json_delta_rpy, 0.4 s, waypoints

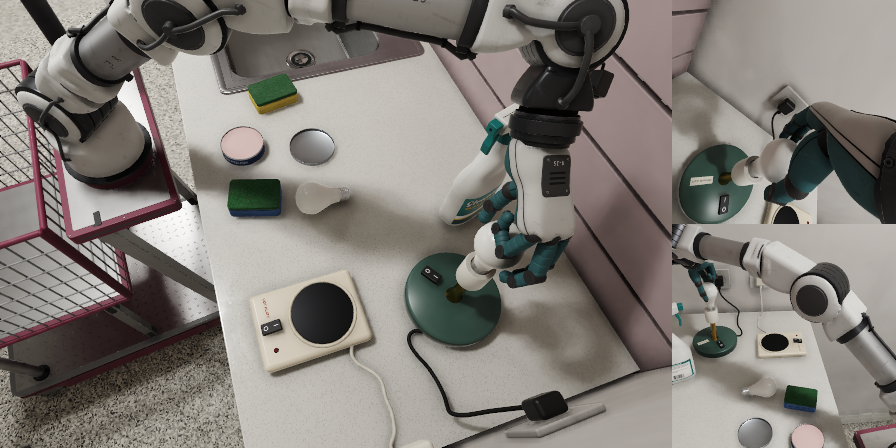R 752 -674 223, -21 4 -98, -19 -98 0, 65, tips 15 7 125, 24 87 126, 6 86 125, -10 40 66. Camera 471 -778 657, 22 42 -88, 91 -41 3

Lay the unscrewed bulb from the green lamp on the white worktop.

{"arm": {"position": {"x": 0.6, "y": 1.2, "z": 0.0}, "rotation": {"roll": 0.0, "pitch": 0.4, "yaw": -5.4}, "grip": 0.57, "thumb": {"thumb_x": 0.1, "thumb_y": 6.5, "thumb_z": 0.0}, "index": {"index_x": -0.8, "index_y": -2.8, "index_z": 0.1}, "middle": {"middle_x": 0.0, "middle_y": -5.0, "middle_z": 0.0}, "ring": {"ring_x": 0.0, "ring_y": -0.2, "ring_z": -0.2}}}
